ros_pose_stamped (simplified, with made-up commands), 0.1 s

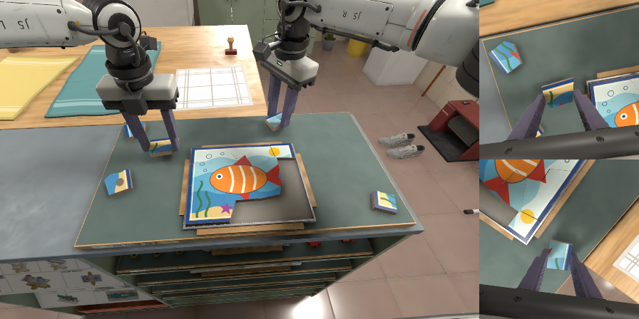R 595 -147 61, 0 0 -100, 89 46 0, 43. L 517 148 62, 0 1 -100, -6 -100 -1, 58. Base. Head -5 50. Camera 146 -6 437, 64 -5 -77, -8 -100 0
right_pose: {position: {x: 0.5949, y: -0.1467, z: 0.0606}, orientation: {x: -0.517, y: -0.856, z: 0.000, w: 0.001}}
right_gripper: {position: 0.0427}
left_pose: {position: {x: 0.5171, y: 0.1477, z: 0.0615}, orientation: {x: -1.000, y: 0.030, z: -0.001, w: 0.003}}
left_gripper: {position: 0.0582}
base: {forward: 0.0000, left: 0.0000, turn_left: 0.000}
head: {pan: -0.084, tilt: 0.879}

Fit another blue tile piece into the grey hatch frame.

right_pose: {position: {x: 0.5748, y: -0.1591, z: 0.0686}, orientation: {x: -0.635, y: -0.773, z: 0.000, w: 0.001}}
right_gripper: {position: 0.0403}
left_pose: {position: {x: 0.5015, y: 0.1300, z: 0.0695}, orientation: {x: -0.983, y: 0.181, z: -0.002, w: 0.003}}
left_gripper: {position: 0.0560}
base: {forward: -0.0001, left: 0.0000, turn_left: 0.000}
head: {pan: -0.086, tilt: 0.877}
